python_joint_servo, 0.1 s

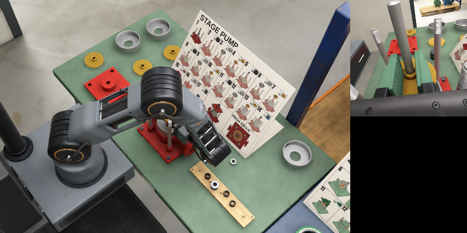R joints 38 45 114 53 103 17, 375 -59 157, -1 100 -1, 100 1 1, 20. Torso joints 498. Base. Camera -99 -590 1254, 36 39 -85, 76 -65 2
arm.servo_j([0.664, 0.782, 1.989, 0.932, 1.792, 0.289])
arm.gripper.move(0.020)
torso.move(0.498)
base.move(0.000, 0.000, 0.000)

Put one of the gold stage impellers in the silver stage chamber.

arm.servo_j([0.665, 0.878, 1.948, 0.923, 1.752, 0.241])
arm.gripper.move(0.017)
